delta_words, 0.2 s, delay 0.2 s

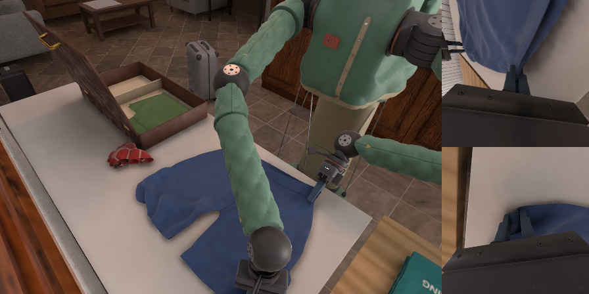R 97 721 236, -4 99 -14, -97 -1 24, 20. L 308 705 536, -51 71 -49, 51 71 49, 3. Base. Camera 736, 1 67 74, 100 -1 0

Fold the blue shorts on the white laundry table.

R right 1 down 2 tipright 1 close 14 L right 0 close 3 B500500500
